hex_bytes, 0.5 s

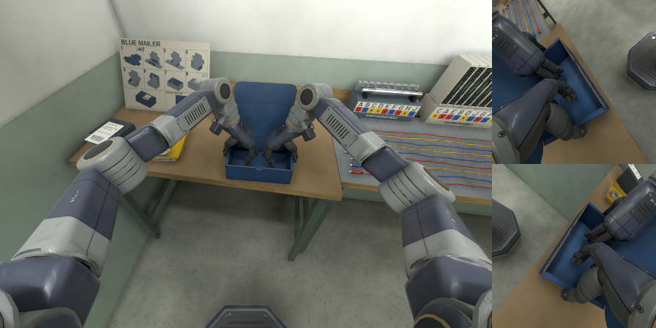R 124 500 463, 27 96 -4, -96 27 10, 59, tips 16 9 125, 24 83 125, 7 83 125, -10 40 66, -22 39 60. L -31 501 480, -28 96 2, -96 -28 10, 59, tips 15 -9 124, 24 -83 125, 6 -82 125, -10 -40 66, -21 -39 60. Base. Head 0 48. Camera 1404, 0 75 67, 100 0 0

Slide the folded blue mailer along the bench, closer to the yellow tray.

6617F58047FA82888F6ED7FB80D7F98008008008008008008008008008008008005F37E97F48037CD8896E780C7E2800800800800800800800800800800800800800800800800800800
